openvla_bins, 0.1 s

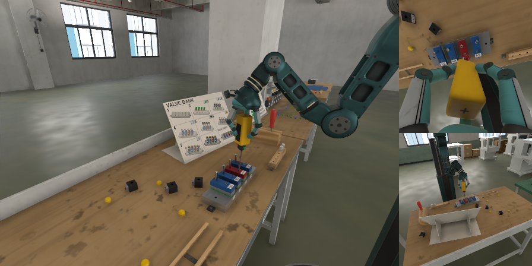R 156 -3 721, -3 92 40, 98 -4 18, 42, tips 0 -28 152, 27 15 152, -25 14 151. Base. Camera 493, 1 -93 -38

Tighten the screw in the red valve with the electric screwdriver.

128 130 129 128 128 128 47 128 128 128 128 128 128 128 128 128 128 128 128
